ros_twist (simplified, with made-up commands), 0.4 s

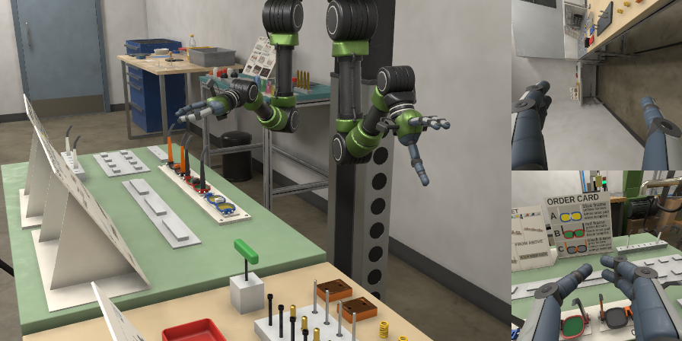R 543 21 1082, 96 -10 -25, -10 -100 1, 11, tips 0 -15 146, 12 14 146, -12 14 147. L 162 690 1087, 17 94 -31, -5 -31 -95, 126, tips 0 75 145, 12 -74 147, -12 -74 147. Base. Camera 1010 1641 1429, -38 -88 -30, -91 40 -2

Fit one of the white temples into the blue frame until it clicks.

right_twist: {linear: {x: 0.172, y: -0.143, z: 0.016}, angular: {x: 0.01, y: 0.00, z: 0.04}}
right_gripper: {position: 0.011}
right_thumb: {thumb_x: 0.000, thumb_y: 0.000, thumb_z: 0.000}
right_index: {index_x: 0.000, index_y: 0.000, index_z: 0.000}
right_middle: {middle_x: 0.000, middle_y: 0.000, middle_z: 0.000}
left_twist: {linear: {x: 0.000, y: 0.000, z: 0.000}, angular: {x: 0.00, y: 0.00, z: 0.00}}
left_gripper: {position: 0.126}
left_thumb: {thumb_x: 0.000, thumb_y: 0.000, thumb_z: 0.000}
left_index: {index_x: 0.000, index_y: 0.000, index_z: 0.000}
left_middle: {middle_x: 0.000, middle_y: 0.000, middle_z: 0.000}
cmd_vel: {linear: {x: 0.000, y: 0.000}, angular: {z: 0.000}}
